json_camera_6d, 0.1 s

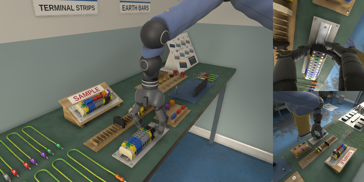R 48 145 736, 0 91 41, 92 17 -37, 45, tips 0 -35 177, 15 28 177, -15 37 178. Camera 473, 1 -91 -41
{"arm": {"position": [0.048, 0.145, 0.736], "rotation": [0.403, -0.376, 0.835, 0.915, 0.166, -0.367], "gripper": 0.045, "thumb": [0.000, -0.035, 0.177], "index": [0.015, 0.028, 0.177], "middle": [-0.015, 0.037, 0.178]}}

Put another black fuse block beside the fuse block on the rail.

{"arm": {"position": [0.048, 0.147, 0.738], "rotation": [0.403, -0.377, 0.834, 0.915, 0.167, -0.367], "gripper": 0.030, "thumb": [0.000, -0.033, 0.176], "index": [0.015, 0.028, 0.177], "middle": [-0.015, 0.035, 0.178]}}
